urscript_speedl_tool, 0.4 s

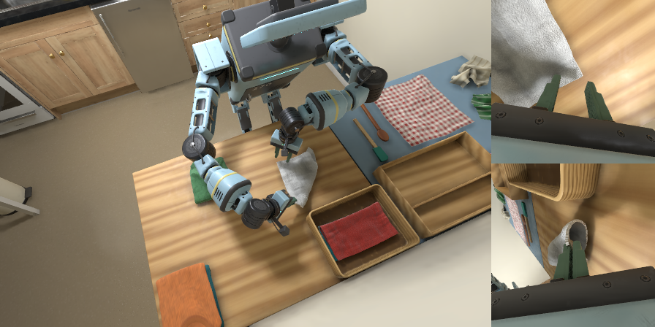R 132 831 280, 66 64 40, -45 76 -47, 2. L 111 843 477, -6 99 -11, -89 -1 45, 40. Base. Camera 1704, -4 88 47, 100 5 0

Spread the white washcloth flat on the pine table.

speedl(in_tool([0.000, 0.000, 0.000, 0.00, 0.00, 0.00]), a=5) # right
rq_move(255) # right
speedl(in_tool([0.004, 0.005, 0.004, 0.00, 0.00, 0.00]), a=5) # left
rq_move(163) # left
set_base([0.000, 0.000, 0.000])
